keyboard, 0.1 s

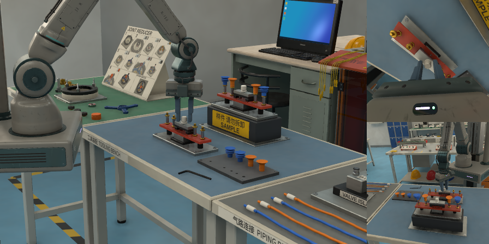R 1 503 1878, -1 100 -1, 99 1 -15, 27. Base. Camera 591, 0 27 96, 100 0 0

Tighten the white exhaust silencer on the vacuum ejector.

> q10
